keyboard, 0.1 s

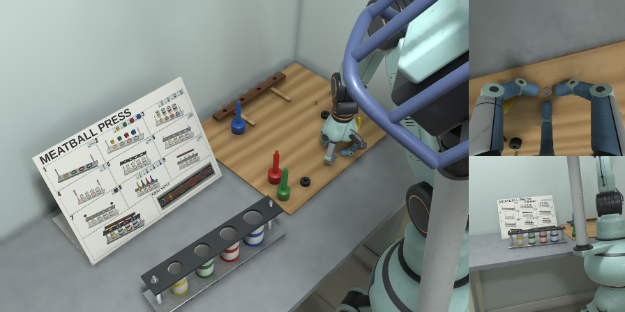R 280 1117 1062, 0 100 0, -100 0 0, 28, tips 0 -22 133, 19 11 133, -19 11 132. Base. Camera 1128, 0 73 69, 100 0 0

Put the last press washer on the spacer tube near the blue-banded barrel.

> f2
